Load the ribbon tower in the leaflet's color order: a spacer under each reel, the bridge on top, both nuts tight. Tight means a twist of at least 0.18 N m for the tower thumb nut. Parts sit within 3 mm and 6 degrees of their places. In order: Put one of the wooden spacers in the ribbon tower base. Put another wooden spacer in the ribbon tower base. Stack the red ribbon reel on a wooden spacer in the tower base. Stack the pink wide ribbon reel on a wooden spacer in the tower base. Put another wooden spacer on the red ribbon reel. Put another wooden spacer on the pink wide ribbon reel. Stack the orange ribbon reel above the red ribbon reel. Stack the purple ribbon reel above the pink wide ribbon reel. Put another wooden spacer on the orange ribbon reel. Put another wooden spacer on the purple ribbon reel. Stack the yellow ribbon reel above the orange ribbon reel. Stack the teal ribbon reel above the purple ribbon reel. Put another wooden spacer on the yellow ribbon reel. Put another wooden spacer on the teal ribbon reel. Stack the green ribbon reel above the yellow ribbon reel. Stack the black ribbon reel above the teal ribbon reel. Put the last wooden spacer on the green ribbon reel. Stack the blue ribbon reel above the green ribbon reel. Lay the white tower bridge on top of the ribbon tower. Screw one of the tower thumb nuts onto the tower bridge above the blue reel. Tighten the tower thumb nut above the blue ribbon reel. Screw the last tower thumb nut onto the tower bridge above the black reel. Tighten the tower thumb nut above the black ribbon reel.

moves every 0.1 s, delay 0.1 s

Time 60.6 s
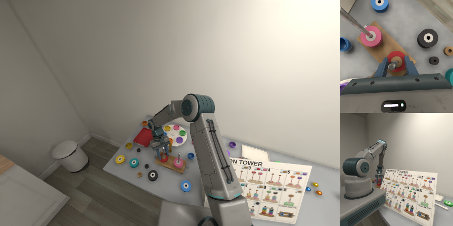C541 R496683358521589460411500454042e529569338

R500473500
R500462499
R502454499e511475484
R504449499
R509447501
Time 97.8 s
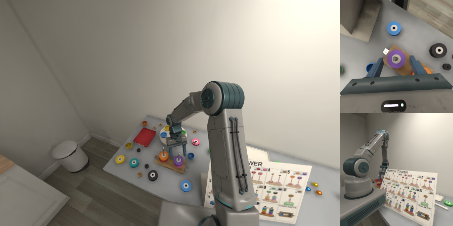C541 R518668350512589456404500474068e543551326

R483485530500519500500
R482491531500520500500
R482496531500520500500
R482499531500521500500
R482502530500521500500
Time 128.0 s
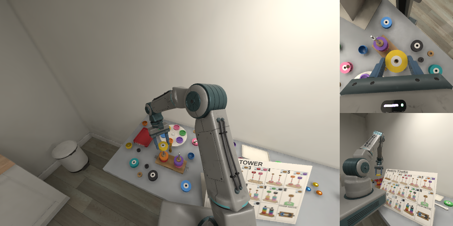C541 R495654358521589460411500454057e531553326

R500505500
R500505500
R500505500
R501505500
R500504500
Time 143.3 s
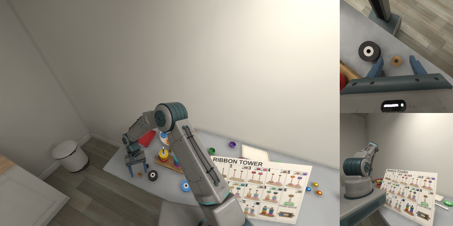C541 R459689334514589457405500468068e506574332

R500506500
hold
hold
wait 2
R500500500500500500460
R500500500500500500460
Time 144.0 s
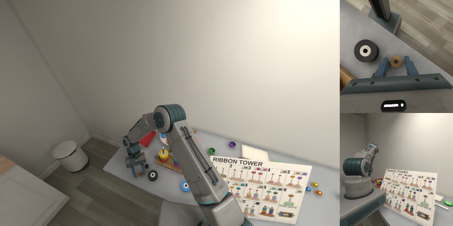C541 R459693333514589457405500468042e505576333

R500500500500500500463
hold
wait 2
R500496500
R501488501
R504476503
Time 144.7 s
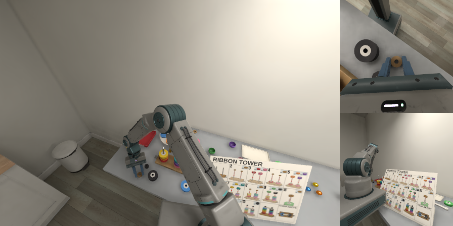C541 R459693333514589457405500468029e505576332

R509465506500499500500
R515457510500498500500
R521454514500497500500
R527454517500497499500
R531456519499496499500
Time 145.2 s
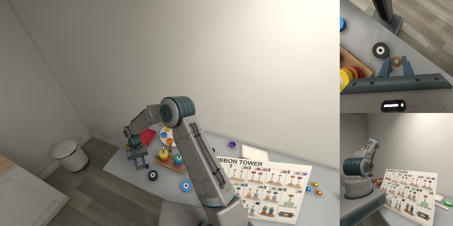C541 R465675337515589458406500466029e512563329

R534460520499496500500
R537464522500495500500e528481494
R540469524500495500500
R542474526500495499500
R538484524499495499500
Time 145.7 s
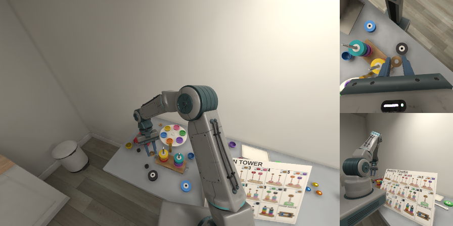C541 R482656348518589459409500459029e526552325

R529494521
R518503515500498500500
R510507510
R504506504
hold
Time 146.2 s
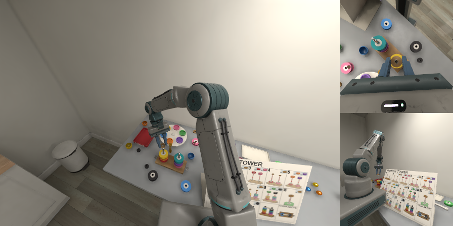C541 R496653357521589460411500454029e532552326

hold
R500500500
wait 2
R500502500
R499504500
R499505500
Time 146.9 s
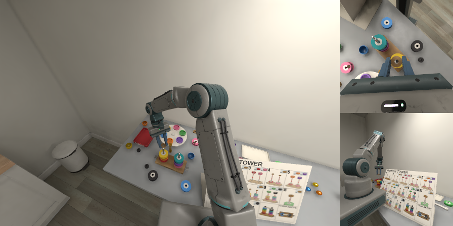C541 R496654358521589460411500454029e532552326

R499505500
R500505500
R501505500
R501505500
R500505500
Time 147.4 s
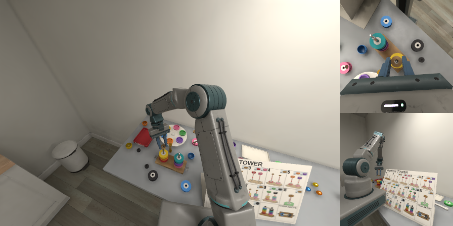C541 R496657358521589460411500454029e531553327

R500505500
R500505500
R500504500
R500504500
R500504500
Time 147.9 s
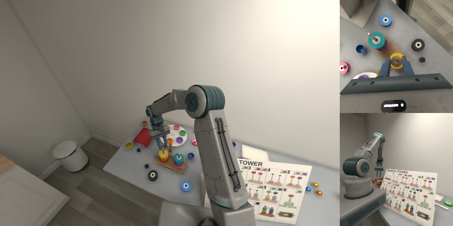C541 R496659358521589460411500454029e531555328

R500504500
hold
hold
hold
R501508499
R501516499
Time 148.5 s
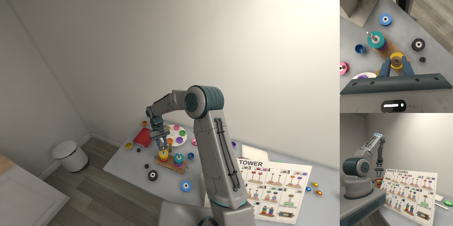C541 R496660358521589460411500454029e530555329

R500524500
R500525500
R500521499
R500514500
R500507500
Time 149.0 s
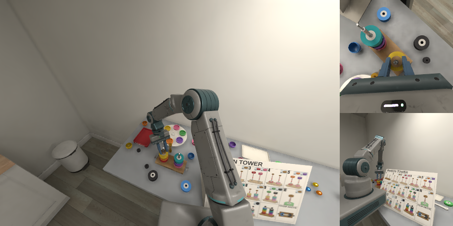C541 R496670358521589460411500454029e529561332

hold
hold
R500500500500500500515
R500500500500500500513
hold
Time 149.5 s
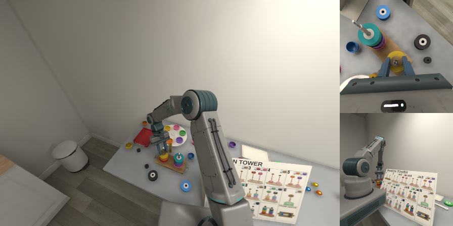C541 R496672358521589460411500454043e528561333

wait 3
R501499500
R501490500
R501479500
R501465501500499500500
R502456502500498500500
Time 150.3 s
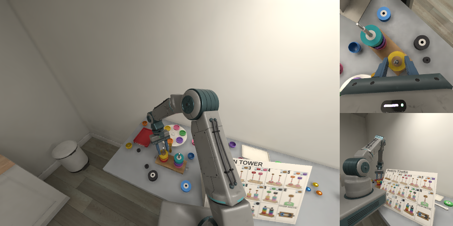C541 R496668358521589460411500454042e529559331

R506449506499495500500
R511448510499492500500
R517453517499487499500
R522461522498483499500
R524474526498481498500
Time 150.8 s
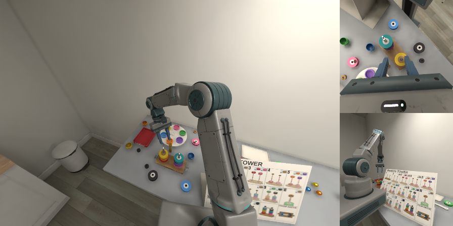C541 R500644362525589462417500445042e533549324

R525485527498481498500
R526496526498480498500
R526502526499480499500
R527508527499480498500e508509510
R526511527499480498500
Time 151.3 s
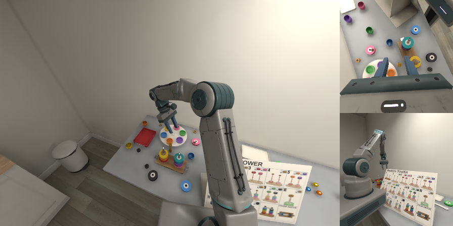C541 R513637375539587470440500420042e535551326

R526515527499480498500
R526517527500480499500
R526519526500480498500
R526521526500480498500
R526524527500480498500
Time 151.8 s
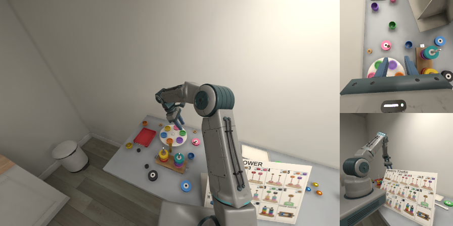C541 R526645389550585485471500404042e539556331

R526526526500480498500
R527527526500480498500
R526528526500480499500
R526530527501481499500
R527532527501481499500
